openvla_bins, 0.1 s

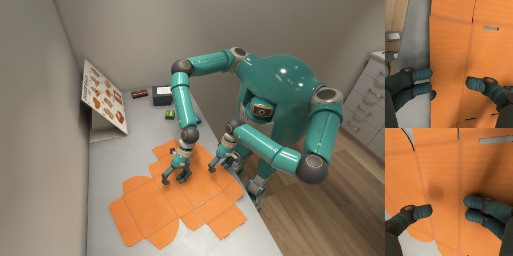R -81 235 946, -31 89 34, 73 -1 69, 44, tips 0 -32 130, 12 28 130, -12 30 131. L 119 184 986, -19 81 55, -79 21 -58, 46, tips 0 32 129, 12 -30 130, -12 -32 130. Base. Camera 831, 2 -74 -68

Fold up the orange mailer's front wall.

128 128 128 128 128 128 110 128 128 128 128 128 128 128 128 128 128 128 128 128 128 128 62 128 128 128 128 128 128 128 128 128 128 128 128
